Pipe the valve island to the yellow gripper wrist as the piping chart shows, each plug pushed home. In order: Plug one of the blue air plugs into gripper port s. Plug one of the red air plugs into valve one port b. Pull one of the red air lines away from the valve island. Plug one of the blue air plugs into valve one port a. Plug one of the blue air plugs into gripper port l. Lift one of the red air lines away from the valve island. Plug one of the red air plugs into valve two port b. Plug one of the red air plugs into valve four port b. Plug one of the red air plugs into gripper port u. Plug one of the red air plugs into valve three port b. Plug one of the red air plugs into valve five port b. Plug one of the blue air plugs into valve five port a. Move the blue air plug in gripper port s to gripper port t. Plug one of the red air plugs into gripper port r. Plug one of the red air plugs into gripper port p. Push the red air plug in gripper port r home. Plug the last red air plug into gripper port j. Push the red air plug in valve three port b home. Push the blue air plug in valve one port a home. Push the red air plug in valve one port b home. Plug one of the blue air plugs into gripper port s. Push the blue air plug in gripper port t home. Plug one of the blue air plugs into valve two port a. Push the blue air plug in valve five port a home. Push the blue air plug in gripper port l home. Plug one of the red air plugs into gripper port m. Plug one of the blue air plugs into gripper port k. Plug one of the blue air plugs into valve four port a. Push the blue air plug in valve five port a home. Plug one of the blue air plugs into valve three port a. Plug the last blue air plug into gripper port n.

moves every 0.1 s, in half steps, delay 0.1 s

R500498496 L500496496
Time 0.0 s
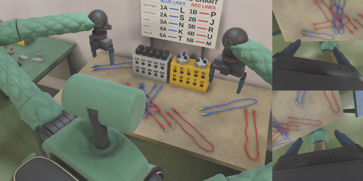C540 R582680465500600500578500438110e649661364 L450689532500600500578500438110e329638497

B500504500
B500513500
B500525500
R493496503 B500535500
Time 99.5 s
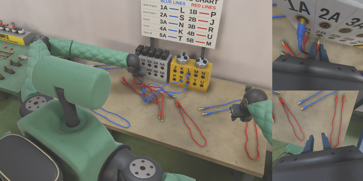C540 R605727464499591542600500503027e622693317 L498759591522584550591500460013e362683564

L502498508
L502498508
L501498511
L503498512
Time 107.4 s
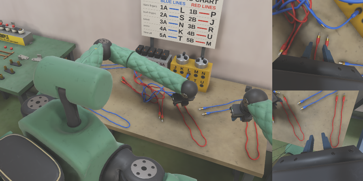C540 R604727464499591542600500503027e622693317 L547759529489587548597499523035e443689561

Re502508510 L494488516e500492500
hold
hold
hold
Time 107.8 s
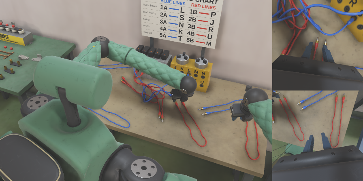C540 R605727464499591542600500503027e622693317 L547758531489587548597500524035e442687561

hold
hold
hold
L494514505
L491528509
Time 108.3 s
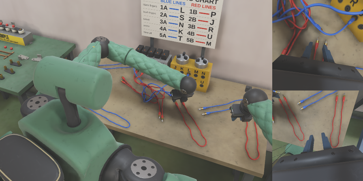C540 R605727464499591542600500503027e622693317 L547759532489587548597500524035e441688561

L490528507
L493520503
L496516502
L496514502
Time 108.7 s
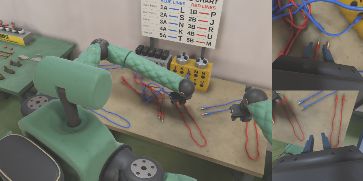C540 R605727464499591542600500503027e622693317 L546764533489587548597500524035e441691561

L498514501
L496514502
L497510499
hold
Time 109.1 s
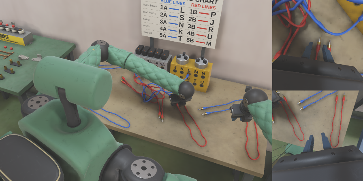C540 R605727464499591542600500503027e622693317 L546768533489587548597500524035e441693561

L497498499
L496498502500500500466
hold
L497498499
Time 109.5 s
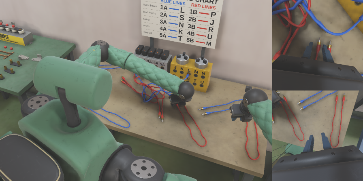C540 R605727464499591542600500503027e622693317 L546768534489587548597500524014e440693561

hold
hold
hold
L498470496e508484498
L496444491500504500500e504470500
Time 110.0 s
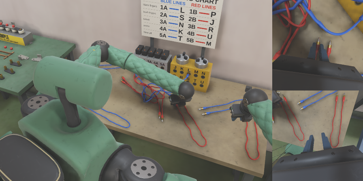C540 R605727464499591542600500503027e622693317 L545768533488587548597500524013e441692561

L484428481500514500500e493464503
L467434467500528500500e474464510
L446452457500544500500e454470515
L434470449500554500500e437476516
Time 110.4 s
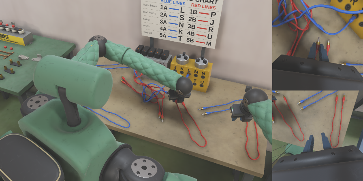C540 R605727464498591542600500503027e622693317 L542754528496587550600499509013e434683563

Re503504507 L430478454500558500500e429478518
L432482468500556500500e421486515
L442470512500544500500e406474516
L449470557500530500500
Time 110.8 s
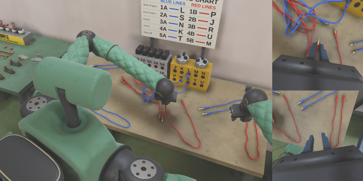C540 R605727464499591542600500503027e622693317 L528750520516586548595499469013e416678567

L460464598500516500500
L469464618500506500500e402484504
L476464626e416482500
L477462626e430490497
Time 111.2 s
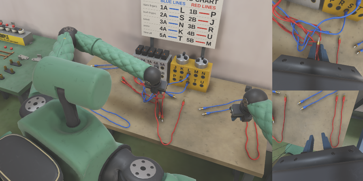C540 R604727464499591542600500503027e622693317 L520743541521586546591500459013e394673568

L477462626e437494497
L476464624e443492496
L480474607
L484486587
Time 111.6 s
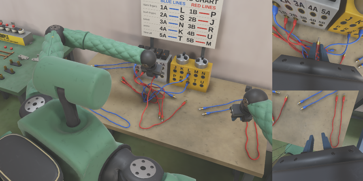C540 R605727464499591542600500503027e622693316 L516736567521586546591500459013e381671567

L492522559
L496552537
L500572520e520530504
L501576511
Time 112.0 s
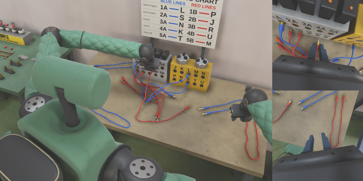C540 R605727464499591542600500503027e622693316 L515743579520586546591500460013e379676567

L502566510
L501556511
L501534506
L499514503
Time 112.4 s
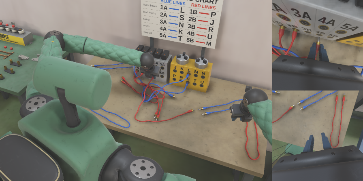C540 R605727464499591542600500503027e622693317 L516757581520586546591500460013e381682567

hold
hold
hold
L498498501
L501498506
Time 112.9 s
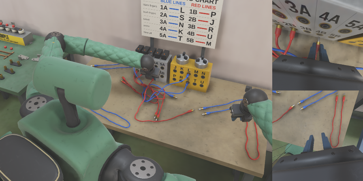C540 R605727464499591542600500503027e622693316 L516758581521586546591500460013e381682567

L502498508
L502498510500502500500
L502498508
L502498510
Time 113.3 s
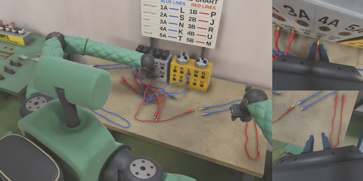C540 R605727464499591542600500503027e622693317 L517758583521586546591500459013e382682567

L502498510
L502498510
L503500512
L503500512e516498501
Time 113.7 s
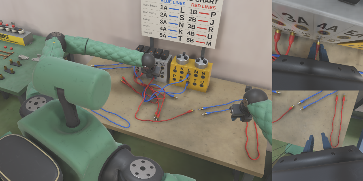C540 R604727464499591542600500503027e622693317 L517758585521586546591500459013e383682567

L503500512
L503500512
L504500514
L505500515
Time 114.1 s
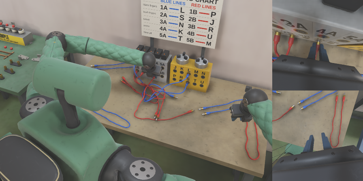C540 R604727464499591542600500503027e622694317 L518757586520587546591500459013e384681568

L504500514
hold
hold
L499498503
L496498497
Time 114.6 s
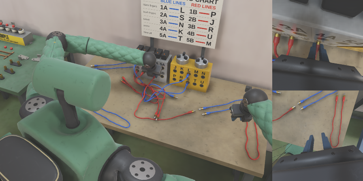C540 R604727464499591542600500503027e622694317 L518758587520587545591500459013e384681568

hold
hold
L496496497
hold
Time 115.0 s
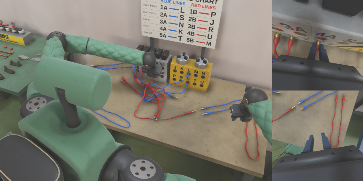C540 R605727464499591542600500503027e622694317 L518758587521586546591500459013e383681568

L496498497500500500515
hold
hold
hold
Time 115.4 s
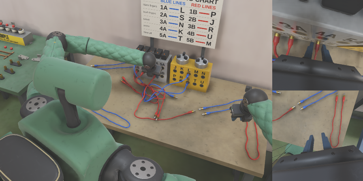C540 R605727464499591542600500503027e622694316 L518758587521586546591500459028e383681568

L496494497
L491474486
L485448474
L479422459e488470497
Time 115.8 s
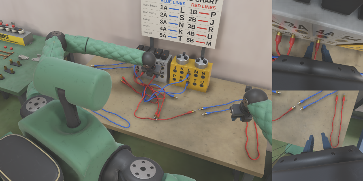C540 R605727464498591542600500503027e622694317 L517751583521586546591500459028e381680567

L479412450500500500507e488464497
L497428442500506500500e508470498
L521456433498516501500e529482502
L553490415498526501500e558498506
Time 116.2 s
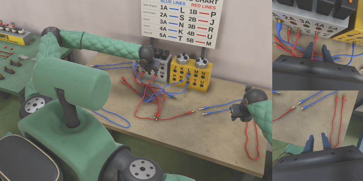C540 R604727463499591542600500503027e622694316 L517739572523586545589500454035e381673567

L575510401498534501500e579506507
L586522391500540500500e591508506
L589520388499542498500e598514502
L590518385497542499500e599516500
